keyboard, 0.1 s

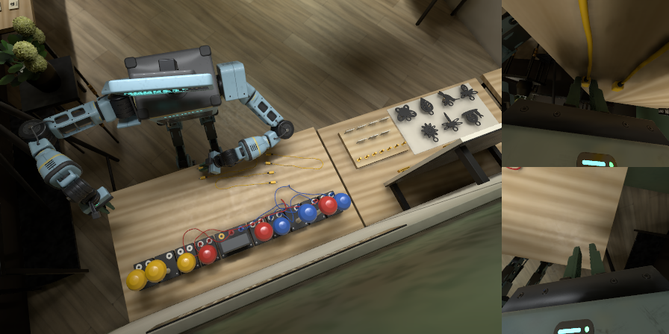R -556 1205 245, 13 98 -14, -73 0 -69, 16. L -198 1392 510, -73 68 -3, 3 -1 -100, 17. Base. Camera 2208, 4 94 35, 100 -5 0

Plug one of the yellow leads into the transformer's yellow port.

L> x17
